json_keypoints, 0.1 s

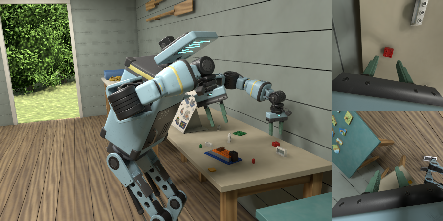R 475 -296 321, 31 0 -95, -92 -25 -30, 40. L 592 404 78, 1 1 -100, -77 -63 -1, 49. Base. Camera 790 -1294 615, -46 86 -23, 89 46 -4
{"right": {"points": [437.7, -296.7, 435.3, 502.5, -288.8, 330.1, 446.9, -304.0, 312.1]}, "left": {"points": [591.0, 403.7, 198.4, 564.9, 382.4, 78.1, 618.5, 426.5, 78.7]}, "base": [0.0, 0.0, 0.000]}

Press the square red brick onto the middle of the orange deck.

{"right": {"points": [437.7, -294.8, 435.8, 502.4, -287.2, 330.6, 446.7, -302.4, 312.7]}, "left": {"points": [590.7, 405.4, 197.9, 564.8, 383.8, 77.7, 618.4, 427.9, 78.2]}, "base": [-0.1, 0.9, 0.002]}
